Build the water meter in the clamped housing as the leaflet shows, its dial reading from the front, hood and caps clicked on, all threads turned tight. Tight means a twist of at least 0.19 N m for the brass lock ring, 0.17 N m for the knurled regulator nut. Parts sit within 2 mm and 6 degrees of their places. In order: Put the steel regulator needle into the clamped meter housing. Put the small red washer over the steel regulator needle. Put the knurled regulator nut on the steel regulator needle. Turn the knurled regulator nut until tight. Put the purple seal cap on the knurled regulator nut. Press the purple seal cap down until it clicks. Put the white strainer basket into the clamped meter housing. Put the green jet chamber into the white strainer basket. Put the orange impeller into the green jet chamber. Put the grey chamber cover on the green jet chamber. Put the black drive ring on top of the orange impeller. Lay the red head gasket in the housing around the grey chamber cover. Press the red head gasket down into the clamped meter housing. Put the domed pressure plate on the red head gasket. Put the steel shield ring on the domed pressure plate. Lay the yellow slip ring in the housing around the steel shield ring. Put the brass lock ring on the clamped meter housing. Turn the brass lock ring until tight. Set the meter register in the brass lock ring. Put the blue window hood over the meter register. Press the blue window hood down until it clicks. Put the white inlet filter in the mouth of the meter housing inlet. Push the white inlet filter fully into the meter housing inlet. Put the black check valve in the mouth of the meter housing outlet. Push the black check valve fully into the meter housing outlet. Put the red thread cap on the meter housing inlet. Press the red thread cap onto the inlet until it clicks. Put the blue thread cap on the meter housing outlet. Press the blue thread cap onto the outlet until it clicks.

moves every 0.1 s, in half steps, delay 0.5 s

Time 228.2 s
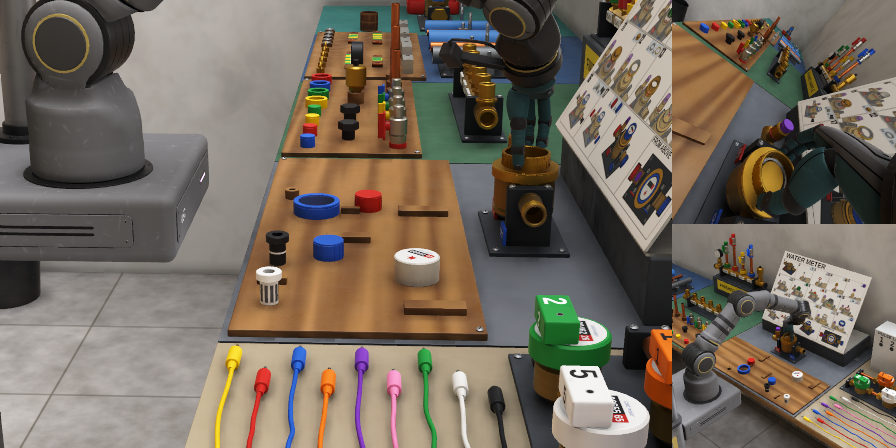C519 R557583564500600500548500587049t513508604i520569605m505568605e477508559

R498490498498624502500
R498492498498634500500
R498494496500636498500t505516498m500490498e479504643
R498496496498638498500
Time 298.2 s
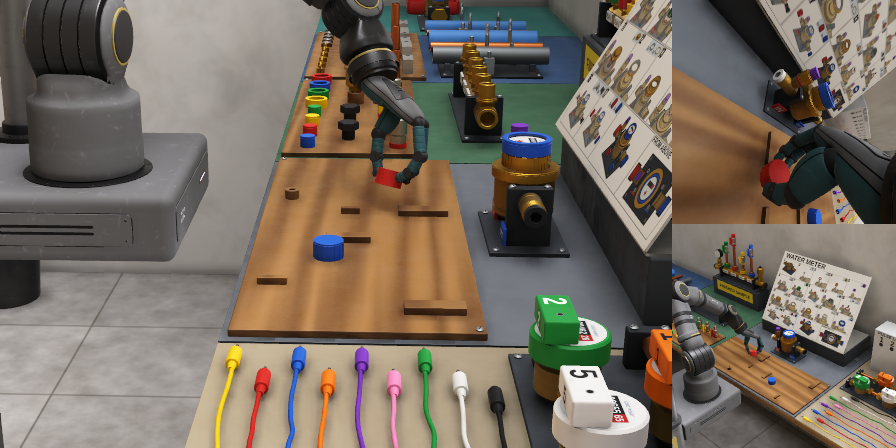C519 R520595585477594475579503439026t513519604i520557605m505558605e445504612

R549502520472470533500
R549504520472470533500
R549504520474468533500
R549504520474468533500
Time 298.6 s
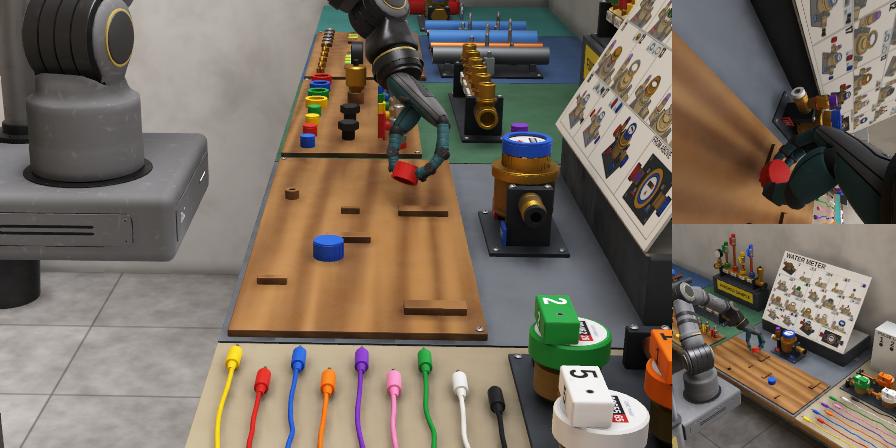C519 R526595588467584457587510452026t513519604i520557605m505558605e452509614

R549504520474468533500
R547504518474468531500
R545504518474468531500
R543504516472468533500
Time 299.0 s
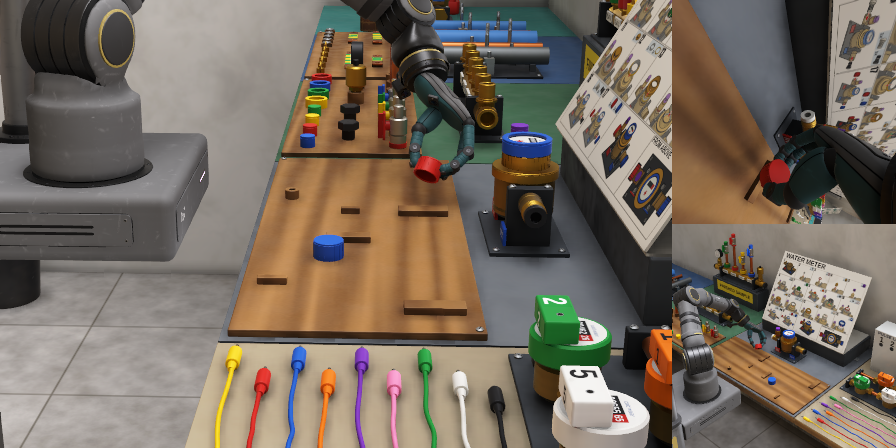C519 R533595591462570440591519464026t513519604i520557605m505558605e459516616

R541504514472468533500
R537504514472468533500
R535504512472468533500t501517496i498490497
R532504510474468533500
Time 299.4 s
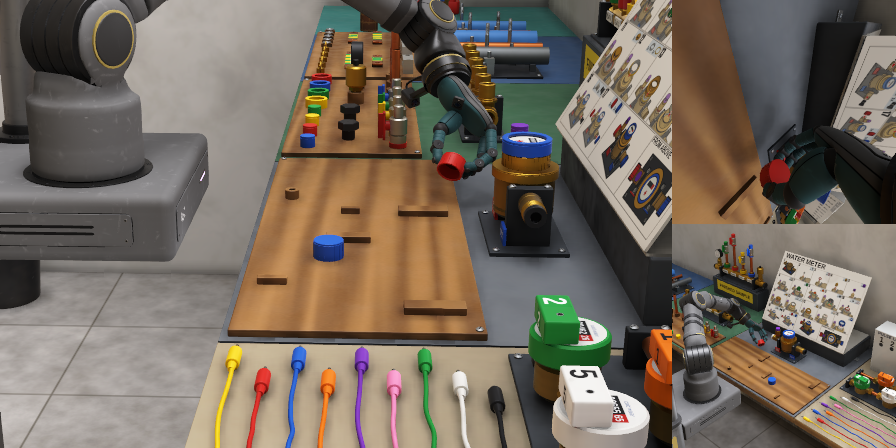C519 R541595593462554425592531476026t513519604i520557605m505558605e466524616

R528504507474468533500
R530504504474470533500
R536504502472468533500
R536504496472470531500
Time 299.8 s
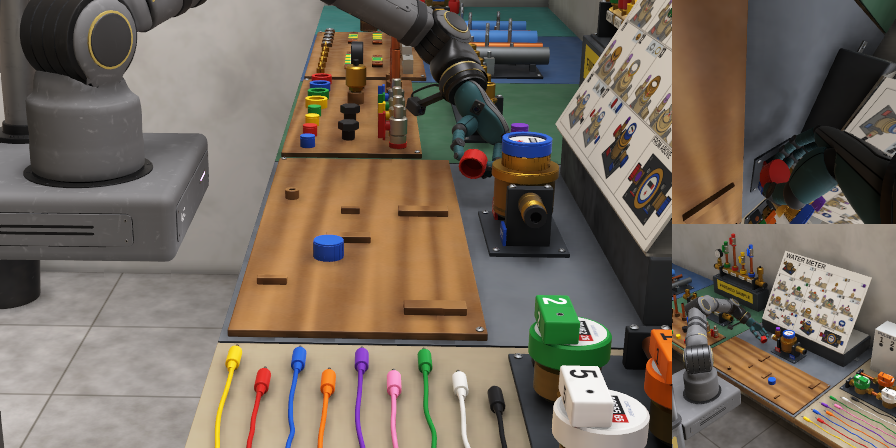C519 R547595596469536412589544486026t513519604i520557605m505558605e472533616

R531502488475472529500
R521502485481478521500
R511500489489486513500
R504500492
